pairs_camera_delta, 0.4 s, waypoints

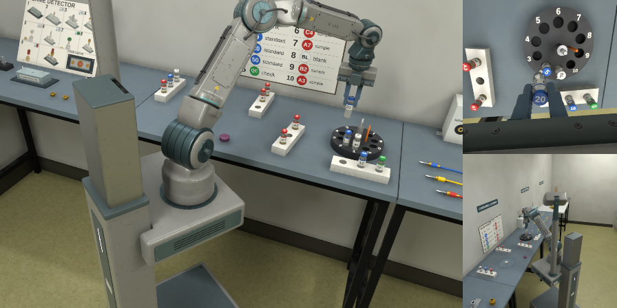R 384 -168 1349, -5 82 57, 94 24 -26, 21. Base. Camera 1651, 5 -82 -57

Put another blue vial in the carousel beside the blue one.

position x=+3 y=-9 z=+22 rotation rx=+0.2 ry=+0.8 rz=+0.6 grip=-21 | base forward=+0 left=+0 turn_left=+0.0
